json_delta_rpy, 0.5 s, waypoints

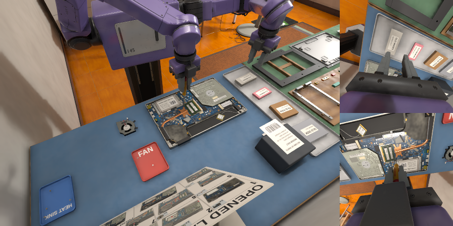R 395 88 934, 0 0 -100, 18 -98 0, 16. L 350 429 922, 0 0 -100, 93 37 0, 34. Base. Camera 846 -97 1390, -60 16 -78, 31 95 -4

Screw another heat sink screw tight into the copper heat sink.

{"right": {"position": {"x": 1.2, "y": 1.4, "z": -2.3}, "rotation": {"roll": 0.0, "pitch": 0.1, "yaw": -79.0}, "grip": 0.00}, "left": {"position": {"x": 0.7, "y": -0.1, "z": -0.1}}}
